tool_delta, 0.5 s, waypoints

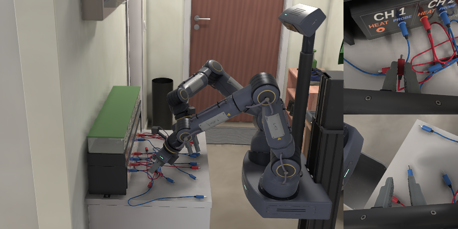R 99 753 1584, 30 82 -48, -85 1 -52, 25. L -59 793 1497, -52 82 23, 40 -1 92, 11. Base. Camera 858, 1 36 93, 100 -1 0

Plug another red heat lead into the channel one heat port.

R501501506501500498500 L524468539527500464489 B500500500
